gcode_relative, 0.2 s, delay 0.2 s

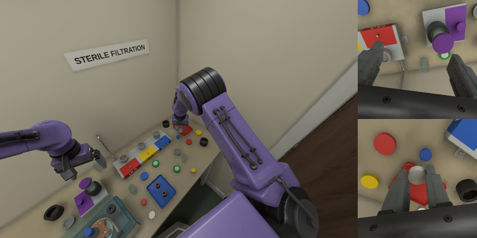R 567 -307 112, 8 -6 -100, 52 85 -1, 27. L 470 161 233, 0 0 -100, 7 100 0, 94. Base. Camera 122 -41 695, 63 -36 -69, -50 -87 0

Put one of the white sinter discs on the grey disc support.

T1 G91 G1 X23.2 Y42.2 Z3.1 A-0.3 B0.2 C7.2 S22.2
